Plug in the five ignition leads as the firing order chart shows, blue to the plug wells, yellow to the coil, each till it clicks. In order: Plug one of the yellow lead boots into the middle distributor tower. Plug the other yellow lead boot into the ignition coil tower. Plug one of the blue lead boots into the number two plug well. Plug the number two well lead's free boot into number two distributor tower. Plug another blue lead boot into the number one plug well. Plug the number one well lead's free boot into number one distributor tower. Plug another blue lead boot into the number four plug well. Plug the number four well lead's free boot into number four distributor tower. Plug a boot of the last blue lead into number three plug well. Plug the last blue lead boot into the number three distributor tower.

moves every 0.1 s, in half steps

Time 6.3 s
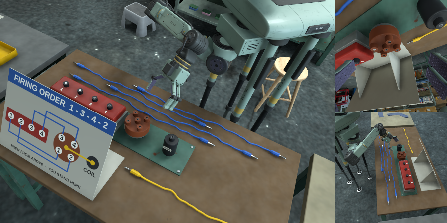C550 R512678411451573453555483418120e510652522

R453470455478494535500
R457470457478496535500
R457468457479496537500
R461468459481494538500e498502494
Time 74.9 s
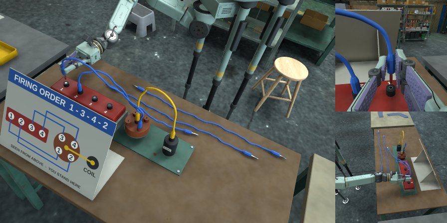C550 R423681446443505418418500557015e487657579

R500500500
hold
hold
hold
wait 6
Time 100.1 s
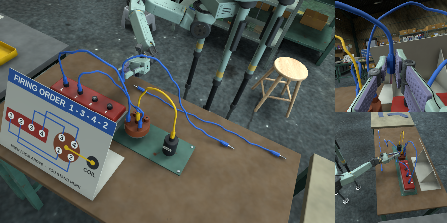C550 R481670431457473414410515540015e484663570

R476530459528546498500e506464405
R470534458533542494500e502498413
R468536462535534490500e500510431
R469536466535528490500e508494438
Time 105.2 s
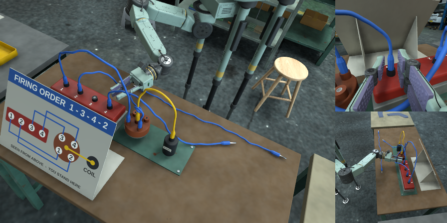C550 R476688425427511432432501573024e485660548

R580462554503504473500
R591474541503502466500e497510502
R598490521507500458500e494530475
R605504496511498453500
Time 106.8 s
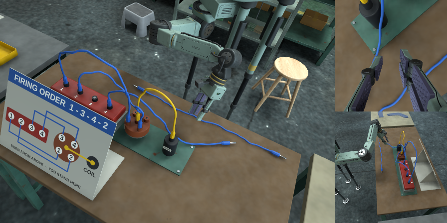C550 R555694412469589467462520590032e516662493

R593526451516512471500e578522437
R591528452516512471500e582524442
R591530452518514470500e585524450
R584532455518516470500
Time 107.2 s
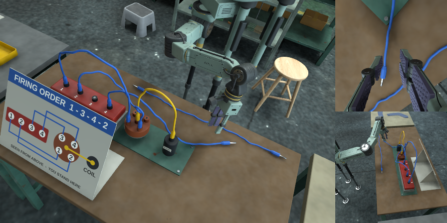C550 R577700401489598484476513596032e534667481

R568532464519518472500
R547528476520516476500
R525520487516512481500
R513512494509508489500
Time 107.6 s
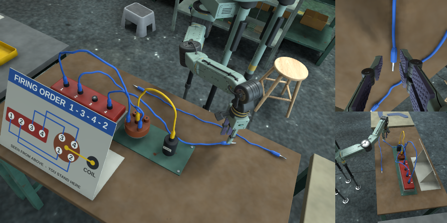C550 R588706395505600499488502599032e549671475

R503504498504504495500
hold
hold
hold
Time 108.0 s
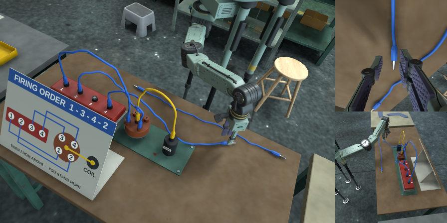C550 R589706395507600500490500599032e550671474

R498510504
R499518508
R498524511501502502500
R500524510
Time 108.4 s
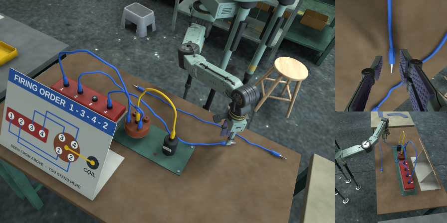C550 R589710397506600501491500600032e547673475

R500530507
R500536503
R500534500
R500526500
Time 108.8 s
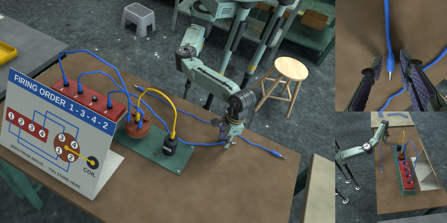C550 R589716397506600501491500600032e545677475

R500516500
R500510500
hold
hold
R500500500500500500468
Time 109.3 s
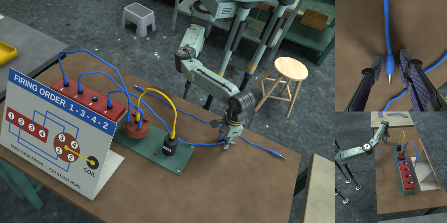C550 R589718398506600501491500600032e544679475

hold
hold
hold
hold
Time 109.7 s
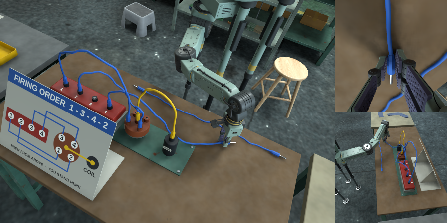C550 R589718398506600501491500600015e544679475

hold
hold
hold
hold
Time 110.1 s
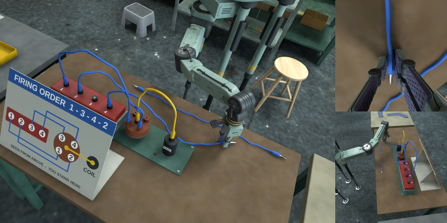C550 R589718398506600501491500600015e544679475

hold
hold
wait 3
R498478501492496503500e490482503
R494454502486490508500e480468509
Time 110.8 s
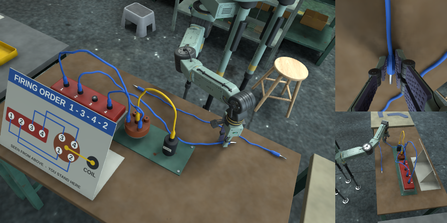C550 R589717398506600499490501599014e543678475

R473434507479480515500
R450432513475470523500
R427436522474468528500
R412442528474468533500
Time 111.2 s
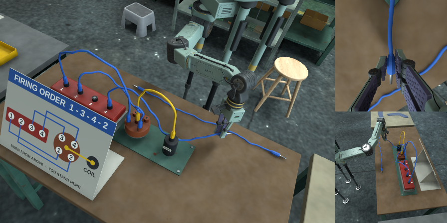C550 R582705399495599484473514595014e532670481

R402446531475470535500e415458560
R402452531478474535500
R400454529477478536500
R402454528475478537500
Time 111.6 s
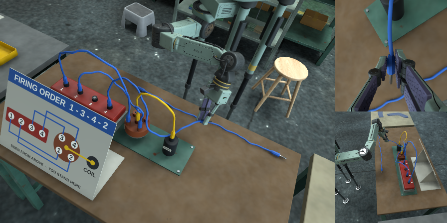C550 R562694406477590464450521584014e515663494

R401454526472480540500
R402454525473484541500
R403458522471490542500e447472581
R405460518470492544500
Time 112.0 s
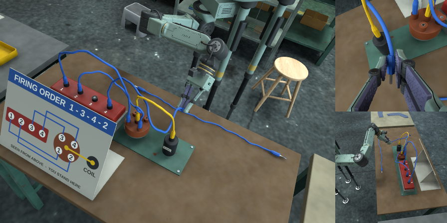C550 R538684411457568441432519571014e501658511

R412466514470498544500
R417470507471502545500
R422480497474506546500e481512525
R425490487474510546500e486524508
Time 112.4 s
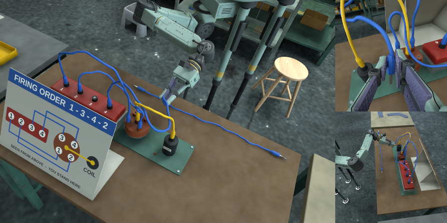C550 R521678413440538429427511567014e495656522

R435504477477514543500e498520487
R446510472482514540500
R464512474488510531500
R476512480491508521500
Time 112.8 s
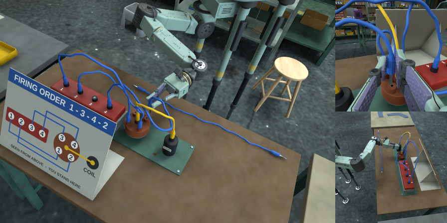C550 R510679408428510431431500573014e496659518

R487508489495504511500
hold
R500500500500500500500
hold
hold
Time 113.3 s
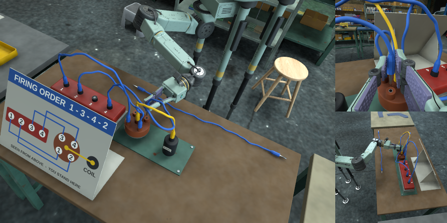C550 R508680406426505433433498574014e497660516

hold
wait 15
R498510501502500499500
R498520501503500498500
R497524500503500498500
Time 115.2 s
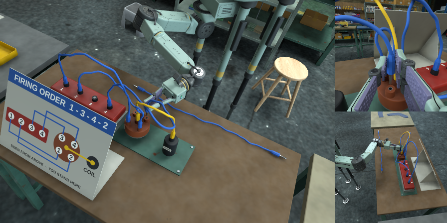C550 R508682406426506433433498574014e497661516

R499520498
R500520500
R501524502
R500528500
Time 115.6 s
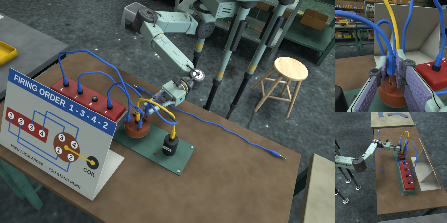C550 R508686406426507433432498574014e496663515

R497534500
R497534500
R497536500
R496536498
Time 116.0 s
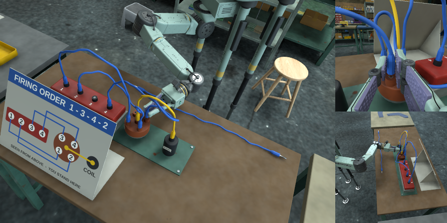C550 R508690407426505432432498574014e496666514

R496536498
R496528498
hold
R496512498
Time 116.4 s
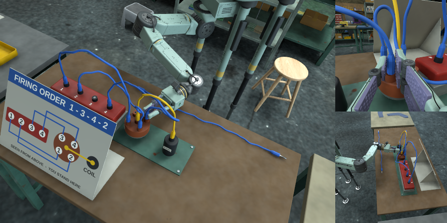C550 R508692407426505433432498574014e496667514

R496500498
R496498498
hold
hold
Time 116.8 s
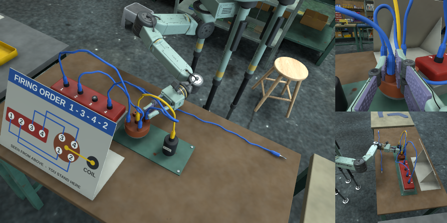C550 R508692406426507433432498574014e496666514

hold
R497498500502502499510
R497498500502502499509
hold
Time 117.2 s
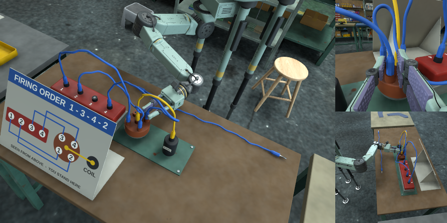C550 R508692406426508433433498574024e496666514

hold
R509496506496494501500
R523490518488488501500e491494519
R531484530478478501500e481494538
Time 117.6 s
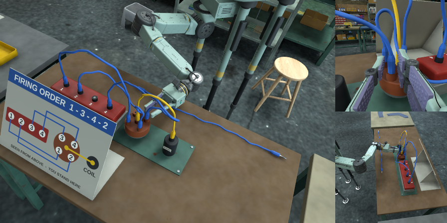C550 R511691409430504429429502570024e495666516

R535482536470468499500
R531484537468460496509
R523486535469456495500
R513486532473454492500
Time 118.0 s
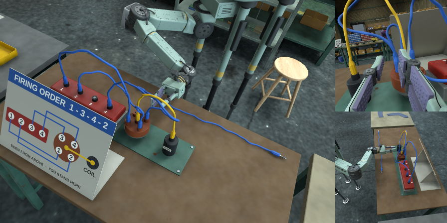C550 R516687416452488413413517545030e488667530

R507488534475450489500
R503486535481448487500
R499486537486448483500e482526623
R498484536496448483500e490522625
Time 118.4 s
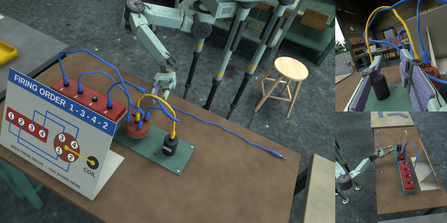C550 R517684424484480403406531510033e482673554

R494484533506446484500e500526618
R491484533515448487500
R491486536524450488500
R491488539531454495500
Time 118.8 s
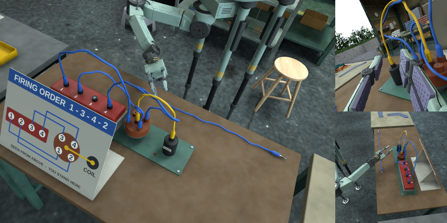C550 R516681430514490401410540483033e482678576

R488490538534456500500
R486494539533456506500
R486498542531456510500
R487502544528454515500
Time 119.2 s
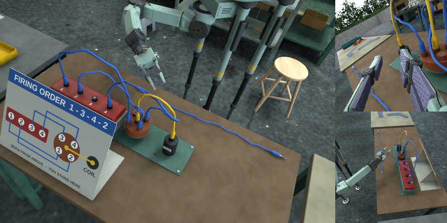C550 R513680439546516413417543464033e483684582

R488506543523452518500
R486512542519450521500
R484516543518450522500
R485520545517452524500e494470453
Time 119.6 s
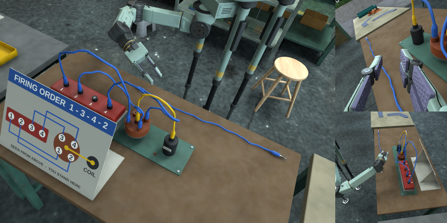C550 R511682447566533433425538445033e482685575

R485526545517454527500e496460456
R483530542518456532500
R481532538518460536500
R481536535518464539500
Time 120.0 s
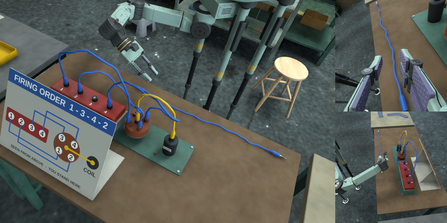C550 R507689457572559463438530427033e481676567

R483538532517468542500
R484538526517470544500
R483538522516474547500
R484536516516476550500
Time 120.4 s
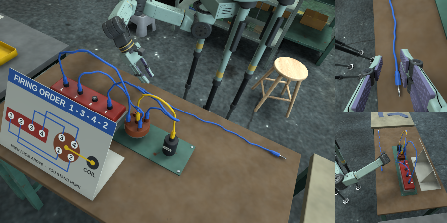C550 R503697463555582484446520418033e483666561

R485534513514480551500
R487530509514486551500
R490528507513488552500
R491524504513490552500e512464479
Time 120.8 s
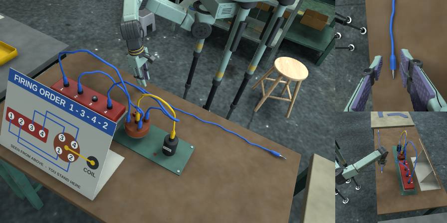C550 R500704465522598497450508414033e486655557

R492520503512492548500e507480475
R496514501508496539500e503496476
R496510501506498530500e503500483
R498504501504498519500
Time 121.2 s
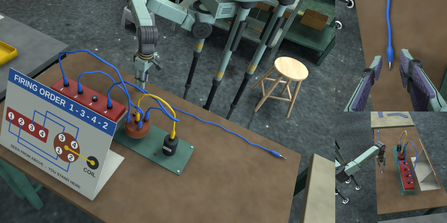C550 R499706465498600502451501413033e487653552

hold
hold
hold
R501520502
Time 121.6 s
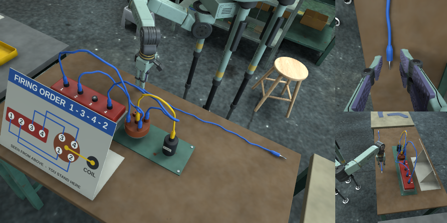C550 R499706465494600503452500413033e488652552

R501536504500498500500
R501546504
R500542500
R500534500
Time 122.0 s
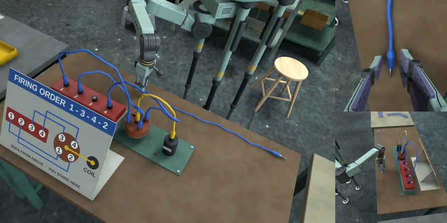C550 R499715465494600503452500412033e486656552

R500526500
R500516500
R500508500
hold
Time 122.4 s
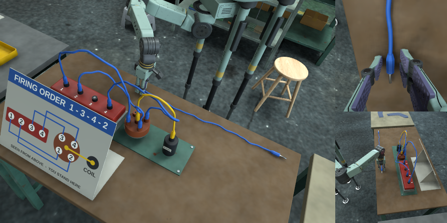C550 R499718465494600503452500412033e486658552

hold
R500500500500500500468
hold
hold
hold
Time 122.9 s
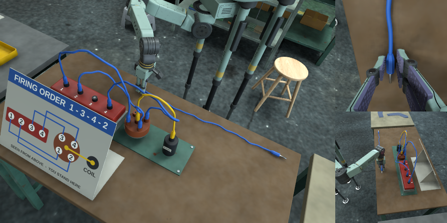C550 R499718465494600503452500412016e486658552

hold
hold
hold
hold
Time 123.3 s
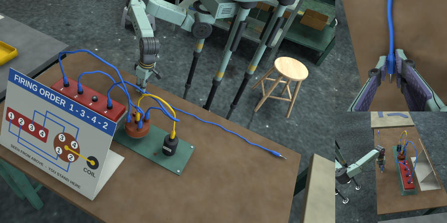C550 R499718465494600503452500412015e486658552

hold
hold
R500484500503494490500
R501468502503488480500
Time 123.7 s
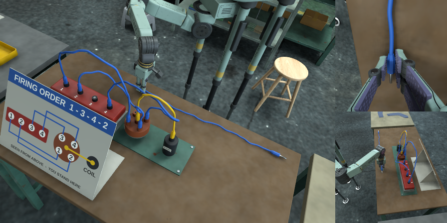C550 R499717465496600504454501411015e486658552

R503458500503484466500
R502454503500484456500
R501452502497488451500
R501454502495492447500
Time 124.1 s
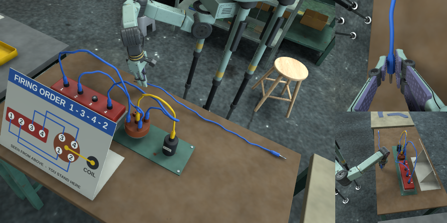C550 R500707466528596504467514407015e484663552

R502456499495498447500
R500456497492504447500
R499454491490510448500
R497452485490514448500
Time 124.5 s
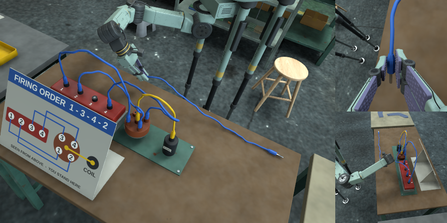C550 R500698465558582498470520407015e482672551

R494448475490516451500
R491446467488520452500
R486444459488526455500
R479442453486530456500
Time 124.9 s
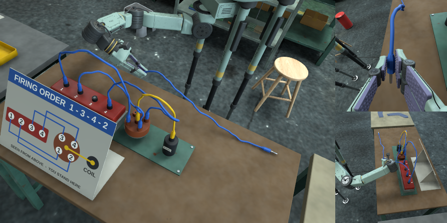C550 R497686457582554480463524410015e482679549

R474442442483534463500
R471446435482538468500
R467452430480544475500
R463460431478548483500
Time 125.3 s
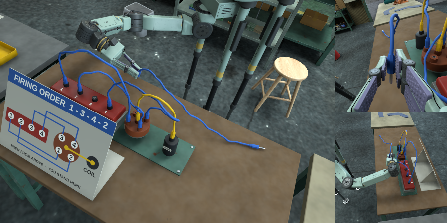C550 R491675444582532452444523420015e482684548

R457470435477550492500e496518540
R456484445477550499500
R451500459479552505500
R448514475482552506500
